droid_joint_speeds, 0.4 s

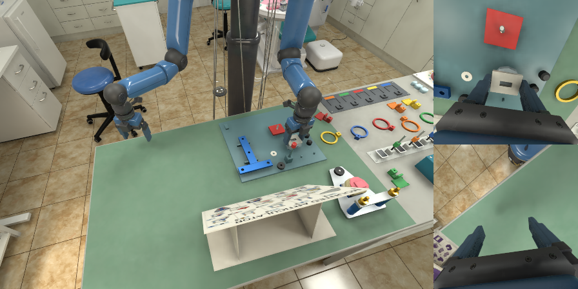R joints 24 15 88 0 -103 -24, 492 -397 86, 0 0 -100, 0 100 0, 94. L joints 8 -5 107 0 -101 18, 399 263 52, 0 0 -100, -44 90 0, 62. Torso joints 789. Base. Camera 1016 54 761, -61 -13 -79, -15 99 -4

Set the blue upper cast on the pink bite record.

[0.00, 0.00, 0.00, 0.00, 0.00, 0.00, 0.00, 0.00, 0.00, 0.03, 0.00, -0.03, 0.00, 0.45, 0.000, 0.000, 0.000, 0.000]
